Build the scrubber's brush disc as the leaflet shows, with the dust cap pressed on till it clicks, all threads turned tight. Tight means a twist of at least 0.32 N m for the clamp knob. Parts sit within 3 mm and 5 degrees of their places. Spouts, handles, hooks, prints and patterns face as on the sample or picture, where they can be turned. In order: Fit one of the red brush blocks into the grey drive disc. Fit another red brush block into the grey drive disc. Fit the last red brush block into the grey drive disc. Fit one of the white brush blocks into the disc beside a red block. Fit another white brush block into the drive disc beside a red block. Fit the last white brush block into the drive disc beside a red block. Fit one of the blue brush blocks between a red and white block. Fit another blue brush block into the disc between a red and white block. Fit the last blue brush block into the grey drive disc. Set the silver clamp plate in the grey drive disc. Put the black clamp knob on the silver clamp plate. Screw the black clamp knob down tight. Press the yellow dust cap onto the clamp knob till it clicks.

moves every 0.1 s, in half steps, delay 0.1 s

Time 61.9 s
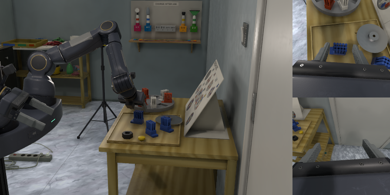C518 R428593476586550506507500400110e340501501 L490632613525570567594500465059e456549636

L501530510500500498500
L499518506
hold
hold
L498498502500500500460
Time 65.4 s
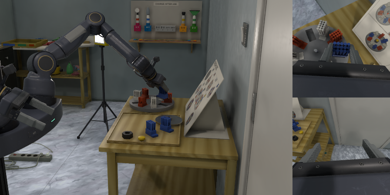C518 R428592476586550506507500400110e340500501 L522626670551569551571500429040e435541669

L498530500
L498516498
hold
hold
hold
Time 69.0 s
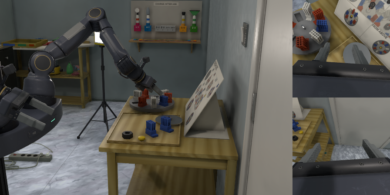C518 R428592476586550506507500400110e340500501 L511619630558567546563499422058e440535656

L476502389502506498500e543520438
L476504389500508498500e542522432
L478506395500506500500e538522430
L479508397502506500500e535526425
L483512405502506498500e530530427
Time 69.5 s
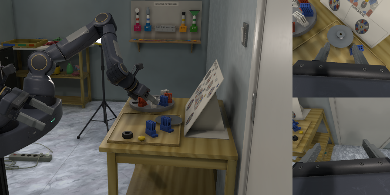C518 R428592476586550506507500400110e340500501 L504621601561566544559500419058e451540639

L485520418
L493530441500504498500
L499536460
L504534480
L505528494
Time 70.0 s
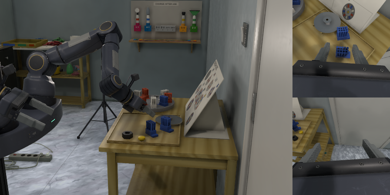C518 R428593476586550506507500400110e339501501 L502626582564564543556500417058e458549622

L502516500
hold
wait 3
L500498502
L500498504
hold
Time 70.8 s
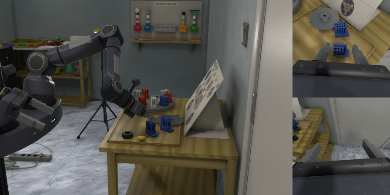C518 R428593476586550506507500400110e339501501 L503631580564564542555500417058e459551621

hold
hold
L504518504
L507538509500502500500
L509542511
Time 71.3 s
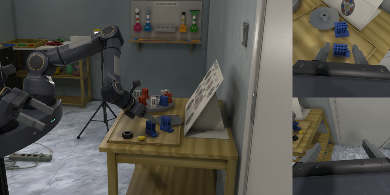C518 R428593476586550506507500400110e339501501 L504634581564564542555500417058e459552621

L505532509
L502518504
hold
hold
L500498502500500500460
L500498502500500500460
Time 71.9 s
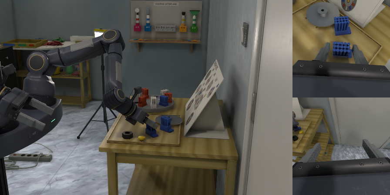C518 R428593476586550506507500400110e339501501 L505640582564564542555500416058e461557621

L498498502500500500460
L498498502500500500460
L498498502500500500490
L498498500500500500490
L498498500500500500490
hold
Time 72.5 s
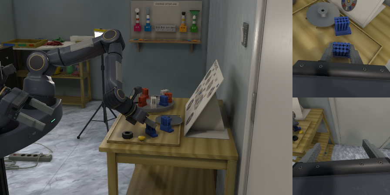C518 R428593476586550506507500400110e339501501 L505640582564564542555500416040e461556621

hold
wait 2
L500474504
L499448510
L500426522500508500500
L501418540500514500500e467438565
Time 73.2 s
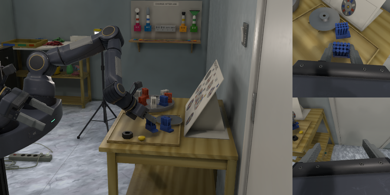C518 R428593476586550506507500400110e340501501 L505633583564564542554500416040e460553623

L505428565500518500500
L506448585500518500500
L507470597500518500500
L506486605500518500500
L506496605500520500500
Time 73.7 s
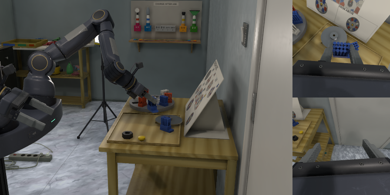C518 R428593476586550506507500400110e340501501 L507619604570564530539500408040e447536644

L506498605500520500500
L506498605498518500500e430476571
L506498605498518500500
L506498605500520498500
L505498601500520498500
